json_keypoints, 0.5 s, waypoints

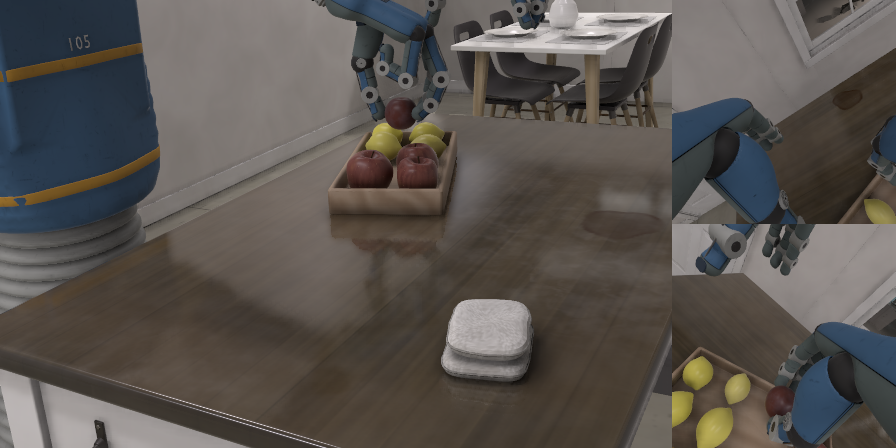R 744 138 133, 4 -1 -100, 97 25 3, 47, tips 27 37 198, 42 110 200, 11 110 199, -19 69 90. L 814 325 261, 0 0 -100, -100 0 0, 154, tips 27 17 196, 37 -167 198, 7 -168 200, -22 -169 194. Camera 1364 -1112 429, -49 80 -34, 86 50 -6
{"right": {"points": [739.5, 138.9, 252.8, 711.8, 129.5, 131.7, 776.3, 146.1, 134.0], "thumb": [27.1, 37.5, 198.2], "index": [41.7, 110.1, 199.7], "middle": [11.0, 109.9, 199.3], "ring": [-18.5, 69.2, 89.6]}, "left": {"points": [813.6, 325.1, 380.5, 726.7, 325.1, 260.6, 900.3, 325.2, 260.4], "thumb": [26.5, 17.3, 196.4], "index": [37.1, -167.1, 198.5], "middle": [7.1, -167.7, 199.6], "ring": [-22.0, -168.5, 193.7]}}

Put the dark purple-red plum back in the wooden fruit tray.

{"right": {"points": [737.3, 154.7, 241.7, 716.3, 148.9, 120.8, 766.8, 162.0, 122.7], "thumb": [28.4, 47.4, 196.7], "index": [40.9, 104.2, 198.5], "middle": [10.9, 106.8, 198.3], "ring": [-18.5, 68.8, 90.1]}, "left": {"points": [813.2, 324.9, 380.9, 726.2, 325.0, 261.1, 899.8, 325.0, 260.8]}}
